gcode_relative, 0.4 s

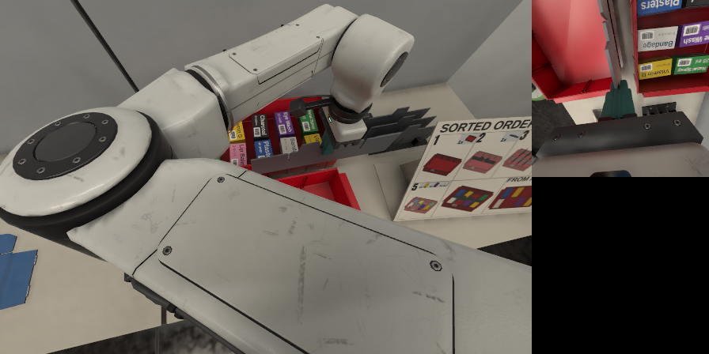R 684 -70 1003, 0 0 -100, 98 -21 0, 2. Base. Head -24 65. Camera 498 170 1412, 39 -17 -90, -41 -91 0

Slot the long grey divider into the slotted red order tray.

G91 G1 X-43.7 Y81.5 Z0.0 A0.0 B0.0 C0.0 S0.4
